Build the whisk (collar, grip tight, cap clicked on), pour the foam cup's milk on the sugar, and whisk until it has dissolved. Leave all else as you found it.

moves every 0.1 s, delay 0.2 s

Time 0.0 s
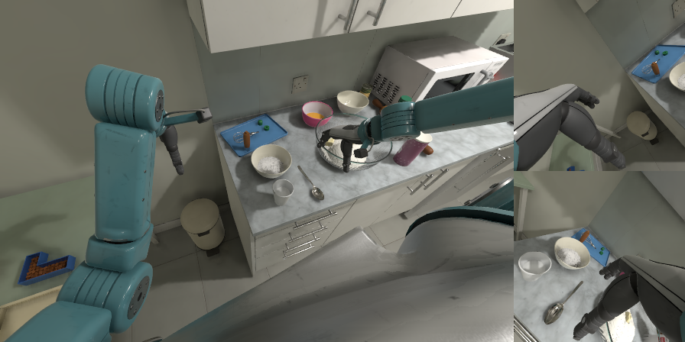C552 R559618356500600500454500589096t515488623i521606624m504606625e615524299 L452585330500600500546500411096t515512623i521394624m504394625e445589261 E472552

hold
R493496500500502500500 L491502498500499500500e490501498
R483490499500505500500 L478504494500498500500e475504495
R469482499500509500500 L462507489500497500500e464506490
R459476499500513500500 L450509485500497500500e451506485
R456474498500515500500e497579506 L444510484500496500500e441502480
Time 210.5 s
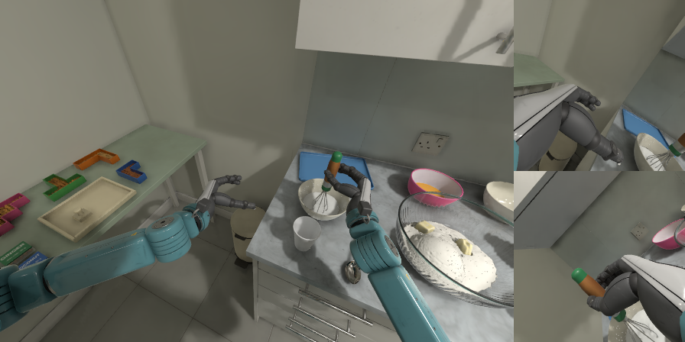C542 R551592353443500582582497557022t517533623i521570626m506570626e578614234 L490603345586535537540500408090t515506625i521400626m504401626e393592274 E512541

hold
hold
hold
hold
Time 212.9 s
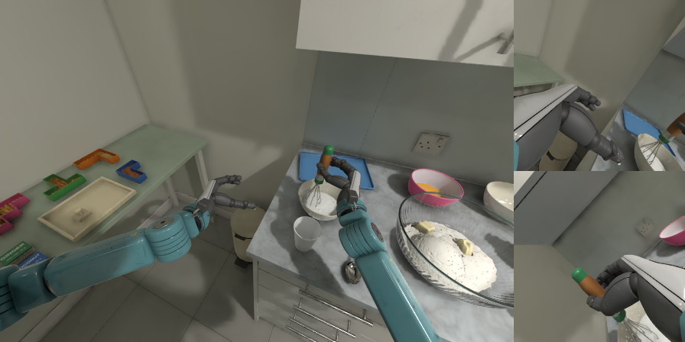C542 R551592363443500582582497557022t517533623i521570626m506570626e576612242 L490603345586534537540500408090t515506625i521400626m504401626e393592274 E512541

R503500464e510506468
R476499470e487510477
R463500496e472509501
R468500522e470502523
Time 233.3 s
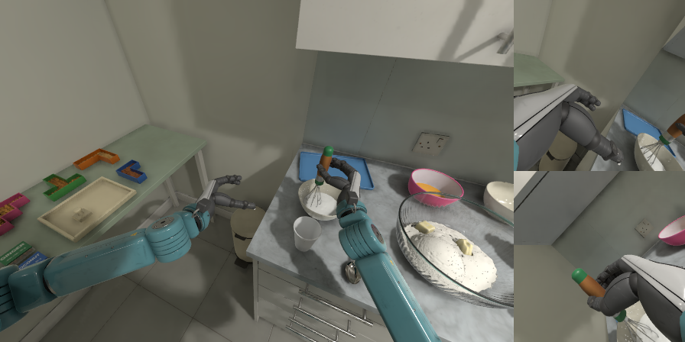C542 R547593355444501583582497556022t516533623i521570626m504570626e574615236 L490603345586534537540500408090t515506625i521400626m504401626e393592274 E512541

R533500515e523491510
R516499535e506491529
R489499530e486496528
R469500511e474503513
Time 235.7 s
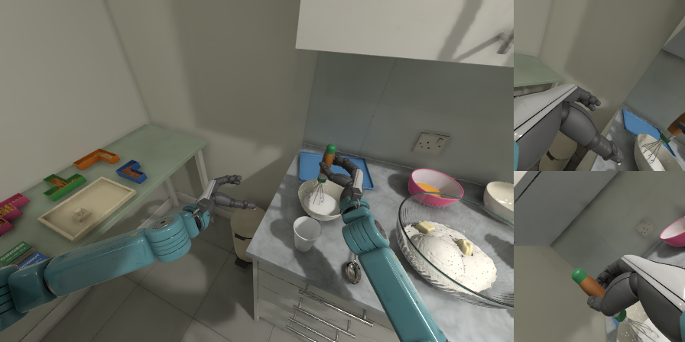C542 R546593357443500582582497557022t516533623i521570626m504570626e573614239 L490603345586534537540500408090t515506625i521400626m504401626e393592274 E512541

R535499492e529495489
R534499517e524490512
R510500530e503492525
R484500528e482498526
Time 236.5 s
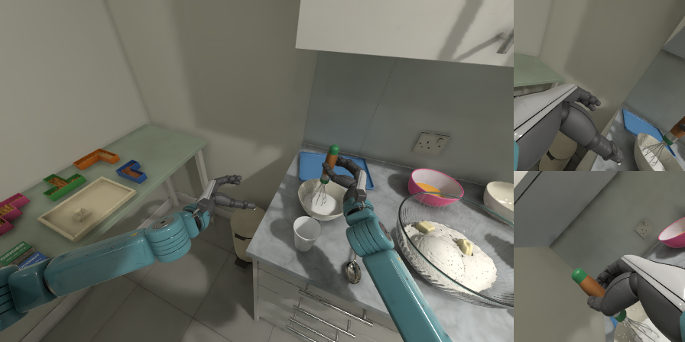C542 R548592358443500582582497557022t516533623i521570626m504570626e575613239 L490603345586534537540500408090t515506625i521400626m504401626e393592274 E512541

R511500485
hold
hold
hold
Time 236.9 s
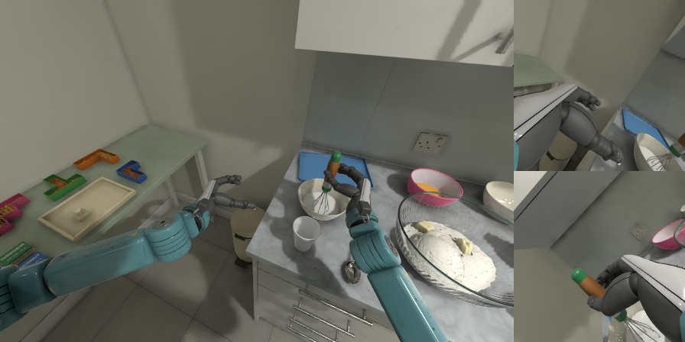C542 R551592353443501582582497557022t516533623i521570626m504570626e577614234 L490603345586535537540500408090t515506625i521400626m504401626e393592274 E512541

hold
hold
hold
R499500497
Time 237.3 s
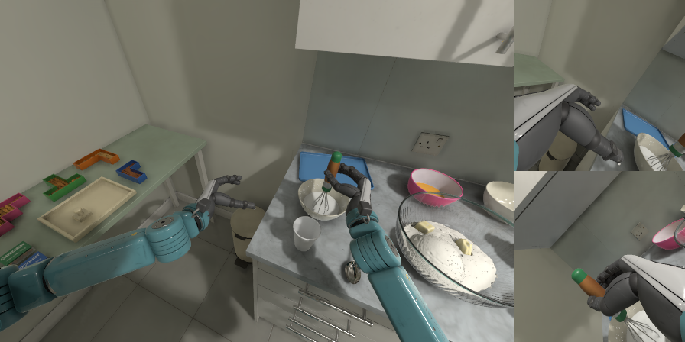C542 R551592353443500582582497557022t516533623i521570626m504570626e577614234 L490603345586535537540500408090t515506625i521400626m504401626e393592274 E512541

R497500496
R488500509
R482499525
R500500532
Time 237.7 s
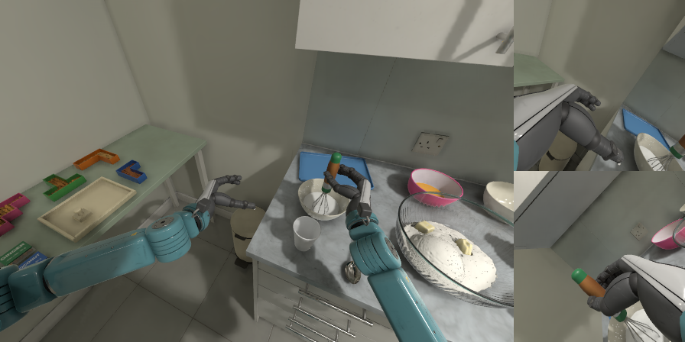C542 R549593354443500582582497557022t516533623i521570626m504570626e575615235 L490603345586535537540500408090t515506625i521400626m504401626e393592275 E512541

R526500525e517489520
R538500499e532493497
R531500474e530499475
R502500463e509506468
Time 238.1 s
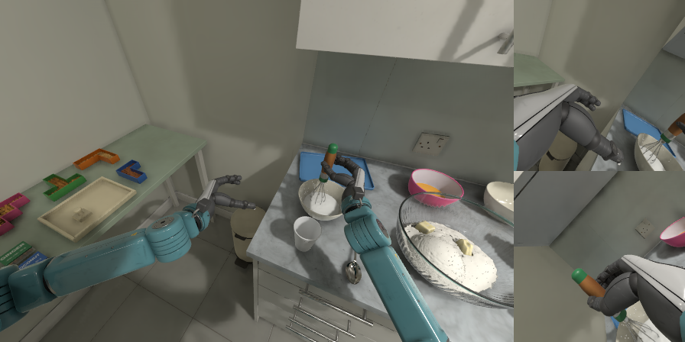C542 R555592362443500582582497557022t516533623i521570626m504570626e579612241 L490603345586535537540500408090t515506625i521400626m504401626e393592274 E512541

R475499470e487510476
R463500496e472508501
R468500523e470502523
R494499536e487494532
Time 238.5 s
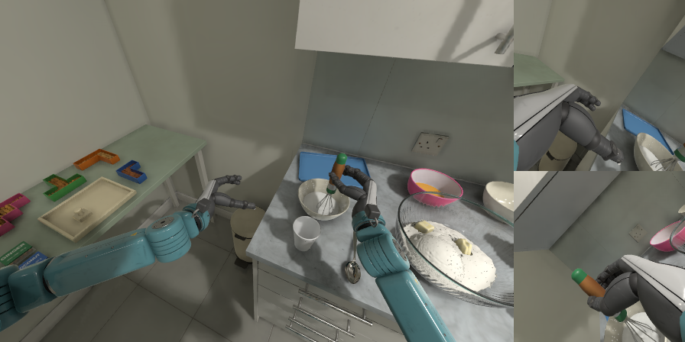C542 R550593352443501582582497557022t516533623i521570626m504570626e577615233 L490603345586535537540500408090t515506625i521400626m504401626e393592275 E512541

R520500532e510489526
R536500507e527492504
R535500481e531498480
R511500465e516505469
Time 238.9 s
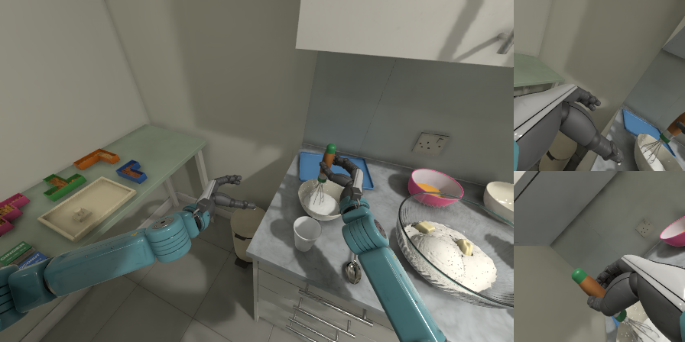C542 R554593362443500582582497557022t516533623i521570626m504570626e578612241 L490603345586535537540500408090t515506625i521400626m504401626e393592274 E512541

R484499466e495509471
R470500489e478508494
R471500515e473503517
R488500530e485496527
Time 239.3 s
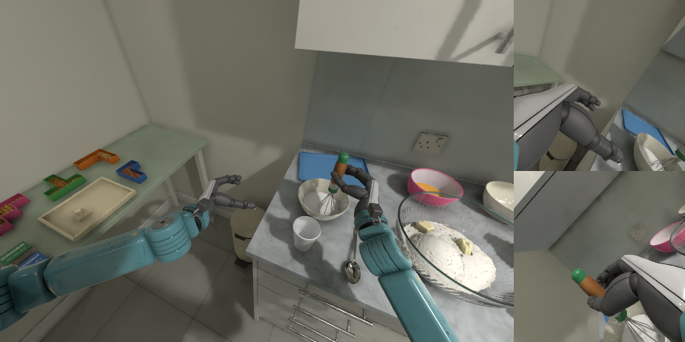C542 R552593352443501582582497557022t516533623i521570626m504570626e578614232 L490603345586534537540500408090t515506625i521400626m504401626e393592275 E512541

R508499528e501492524
R523499511e516493508
R527500492e523497491
R513500477e515502479
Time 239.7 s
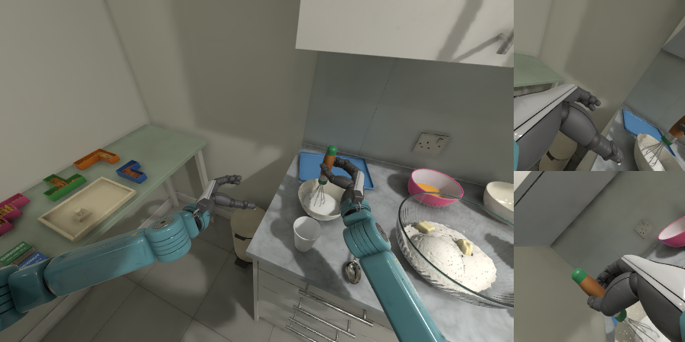C542 R554592360443500582582497557022t516533623i521570626m504570626e577612240 L490603345586535537540500408090t515506625i521400626m504401626e393592274 E512541

R493500473e501506477
R474500484e483508489
R466500502e472506506
R481500524e480499523
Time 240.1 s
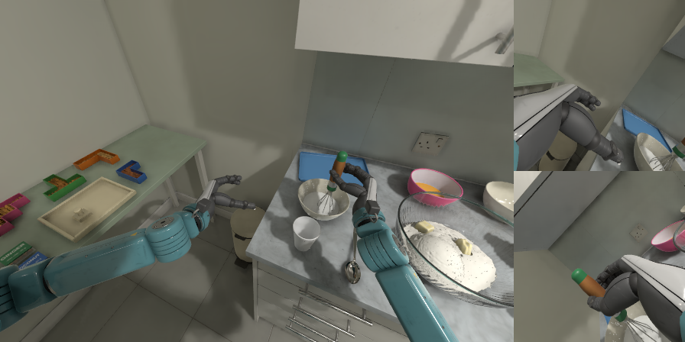C542 R551593353443501582582497557022t516533623i521570626m504570626e578614233 L490603345586535537540500408090t515506625i521400626m504401626e393592274 E512541

R504500536e496491531
R528499523e518490517
R539499498e531493495
R526500473e526501474
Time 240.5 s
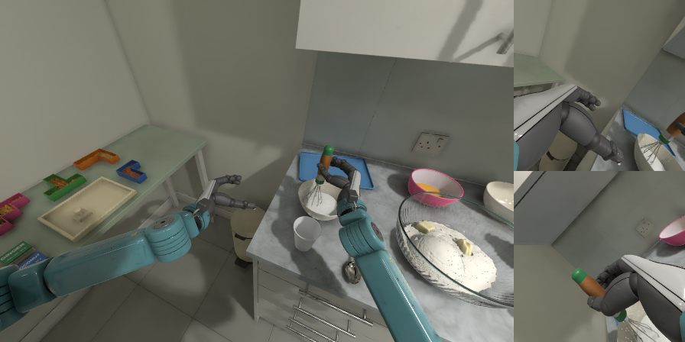C542 R551593363443500582582497557022t516533623i521570626m504570626e576612242 L490603345586535537540500408090t515506625i521400626m504401626e393592274 E512541

R501499461e509507466
R474500474e485510480
R461500498e470508502
R472500524e473500524
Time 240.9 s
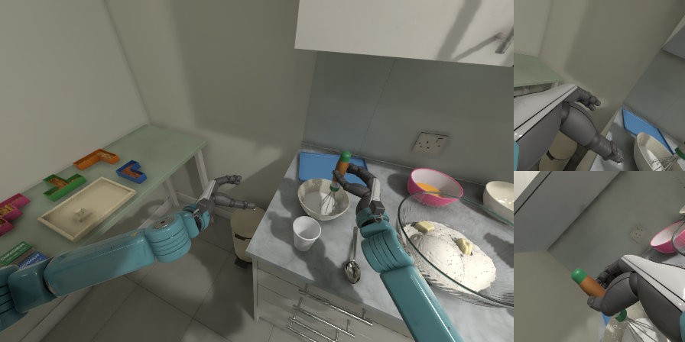C542 R551593352443501582582497557022t516533623i521570626m504570626e580614232 L490603345586535537540500408090t515506625i521400626m504401626e393592275 E512541

R495499538e489493534
R522499528e512490523
R539500507e529492502
R531500479e529498479
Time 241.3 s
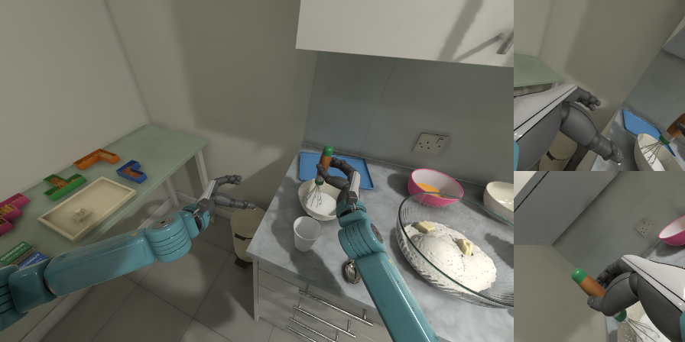C542 R552592362443500582582497557022t516533623i521570626m504570626e575612242 L490603345586535537540500408090t515506625i521400626m504401626e393592274 E512541

R510500463e516505466
R483500472e493508478
R468499494e476508498
R472500516e474503517
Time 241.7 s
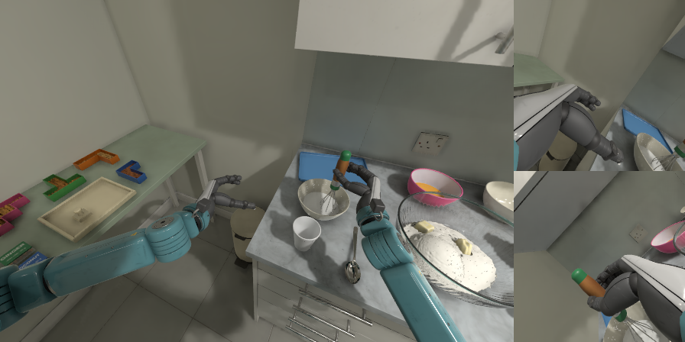C542 R553592352443501582582497557022t516533623i521570626m504570626e581613233 L490603345586535537540500408090t515506625i521400626m504401626e393592275 E512541

R488500527e485497525
R509499521e503494518
R522500508e516494506
R519500501
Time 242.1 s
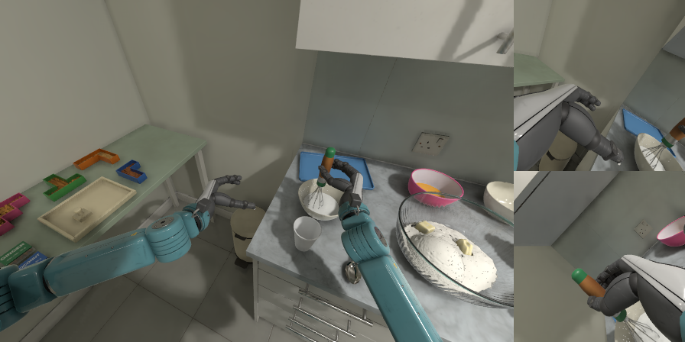C542 R551592360443500582582497557022t516533623i521570626m504570626e575613240 L490603345586535537540500408090t515506625i521400626m504401626e393592274 E512541

hold
hold
hold
hold
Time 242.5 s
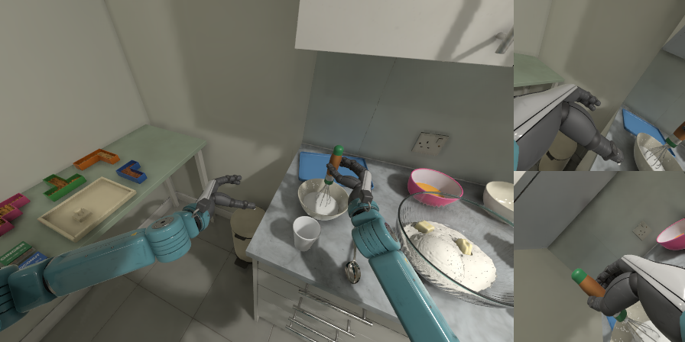C542 R554592360443500582582497557022t516533623i521570626m504570626e579612240 L490603345586535537540500408090t515506625i521400626m504401626e393592274 E512541

hold
hold
R489500483
R484500469
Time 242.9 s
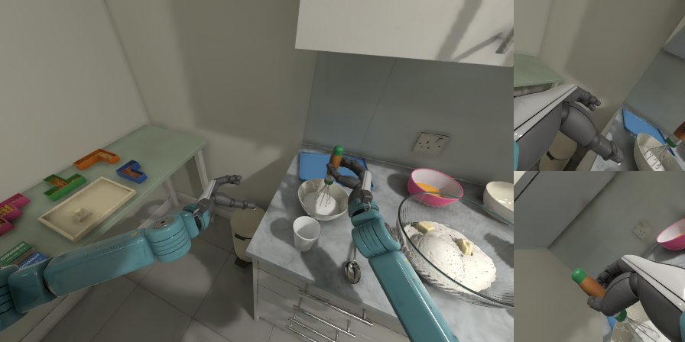C542 R554592360443500582582497557022t516533623i521570626m504570626e579612240 L490603345586535537540500408090t515506625i521400626m504401626e393592274 E512541

R503499476
R526499497e522494495
R523500522e516490517
R503500537e496492533
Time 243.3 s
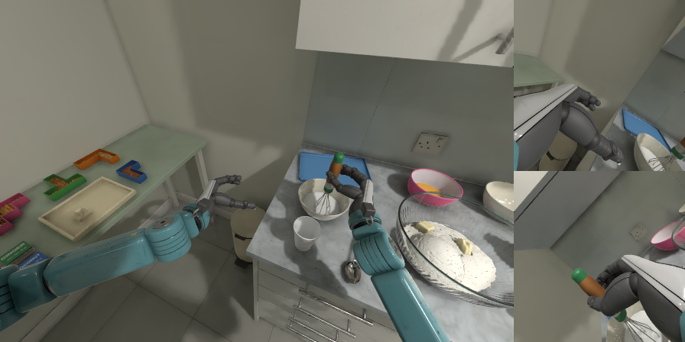C542 R556592353443500582582497557022t516533623i521570626m504570626e581613233 L490603345586534537540500408090t515506625i521400626m504401626e393592275 E512541

R476499527e477499527
R461499505e469506508
R471499478e481510484
R493500462e501509468
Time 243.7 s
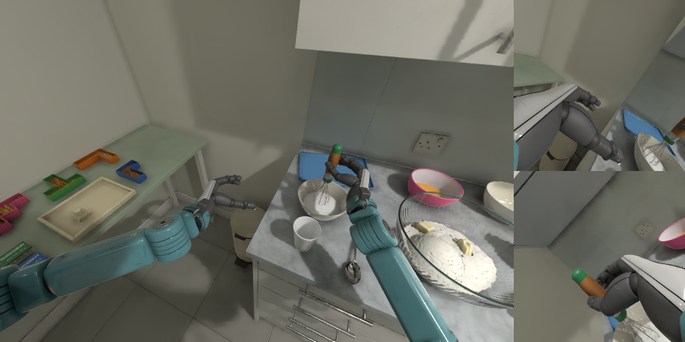C542 R549592362443500582582497557022t516533623i521570626m504570626e575613241 L490603345586535537540500408090t515506625i521400626m504401626e393592274 E512541

R520501470e522502472
R537500491e531494488
R531499519e521491513
R512499537e502491531
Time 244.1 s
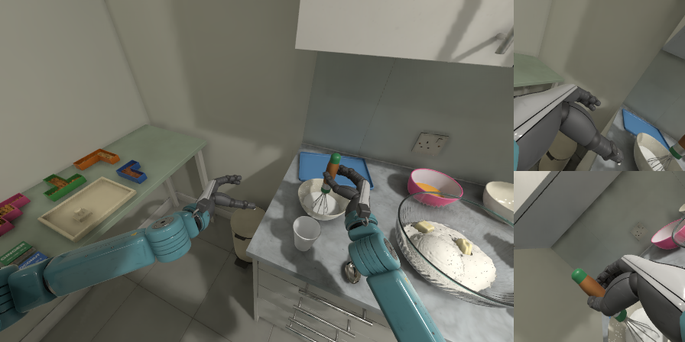C542 R554593352443501582582497557022t516533623i521570626m504570626e580614232 L490603345586534537540500408090t515506625i521400626m504401626e393592274 E512541

R483500532e481497530
R464500513e469503515
R466500484e476509490
R484499465e493510471
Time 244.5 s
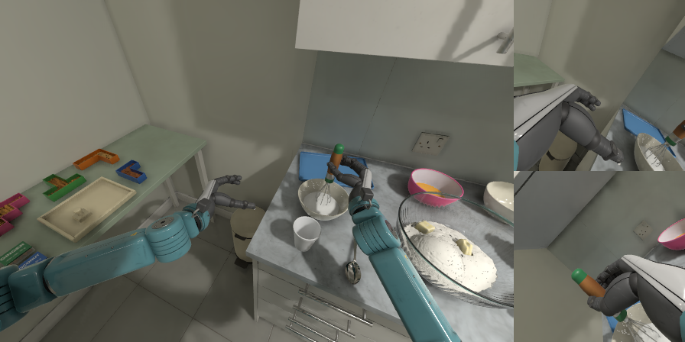C542 R550592362443500582582497557022t516533623i521570626m504570626e575612242 L490603345586535537540500408090t515506625i521400626m504401626e393592274 E512541

R511500470e514505473
R530500488e526497487
R530500511e522492506
R516499525e508492521
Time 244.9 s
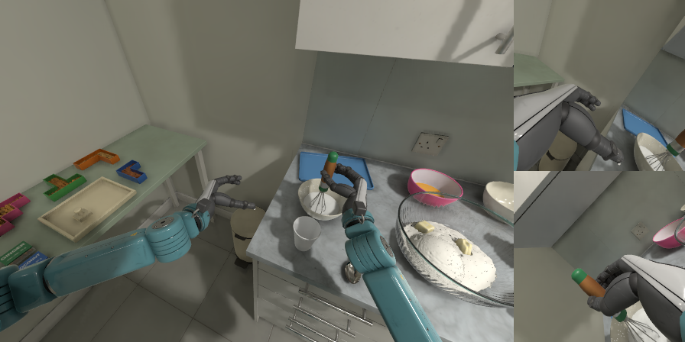C542 R552593353444501583582497556022t516533623i521570626m504570626e578614233 L490603345586535537540500408090t515506625i521400626m504401626e393592274 E512541

R494500525e491496523
R477500515e479501516
R475499494e481505498
R484500477e491508482
